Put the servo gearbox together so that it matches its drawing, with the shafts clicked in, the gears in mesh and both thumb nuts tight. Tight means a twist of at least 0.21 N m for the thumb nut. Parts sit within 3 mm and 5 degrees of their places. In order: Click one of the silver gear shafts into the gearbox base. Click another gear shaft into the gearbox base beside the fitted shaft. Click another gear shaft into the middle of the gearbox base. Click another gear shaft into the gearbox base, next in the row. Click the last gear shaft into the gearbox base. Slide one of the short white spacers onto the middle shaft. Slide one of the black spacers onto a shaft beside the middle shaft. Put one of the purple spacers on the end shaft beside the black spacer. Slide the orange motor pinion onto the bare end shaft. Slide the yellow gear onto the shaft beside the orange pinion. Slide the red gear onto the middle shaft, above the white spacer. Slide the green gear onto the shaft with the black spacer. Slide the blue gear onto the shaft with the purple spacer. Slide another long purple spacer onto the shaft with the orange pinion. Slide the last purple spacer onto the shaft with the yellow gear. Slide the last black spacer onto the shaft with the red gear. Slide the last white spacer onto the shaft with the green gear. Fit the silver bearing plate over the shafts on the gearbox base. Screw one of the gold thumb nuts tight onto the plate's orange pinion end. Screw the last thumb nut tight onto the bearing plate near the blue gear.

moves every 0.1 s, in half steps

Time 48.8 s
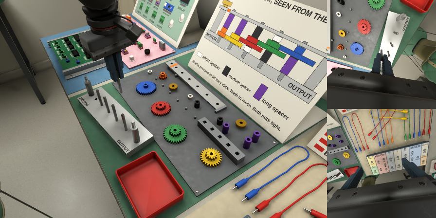C545 R555555271500600500550500413110e498540166 L463589372500600500423501436007e384530470

L416492547e417520537
L434496537
L449504528
L455528526
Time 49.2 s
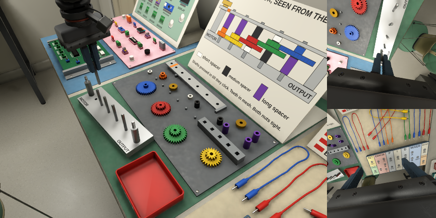C545 R555554271500600500550500413110e498540166 L449589381500600500423500436007e368533477

L457552525
L466554518e478534518
L482542508e493522511
L492522502
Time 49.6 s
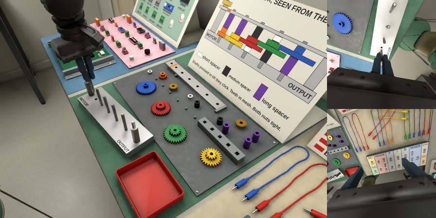C545 R555554272500600500550500414110e498540166 L442600385500600500423500436007e361540481

R497498499
hold
hold
hold
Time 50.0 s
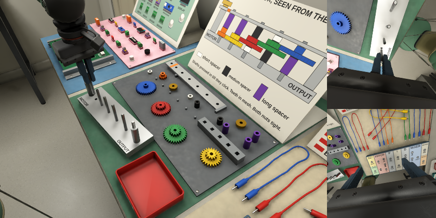C545 R555555271500600500550500413110e498540166 L442601384500600501423500436007e361540481

hold
L498498501
hold
hold
hold
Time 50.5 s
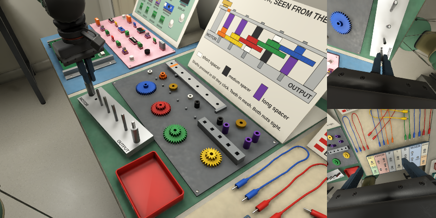C545 R555555271500600500550500413110e498540166 L442601385500600500423500436007e361540481

L496512500
L496528500
L498528501
L498520501
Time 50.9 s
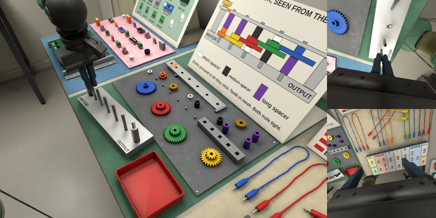C545 R555555271500600500550500413110e498540166 L442606385500600500423500436007e362543481

L498518501
L498520501
L498520501
L497518502e505508501
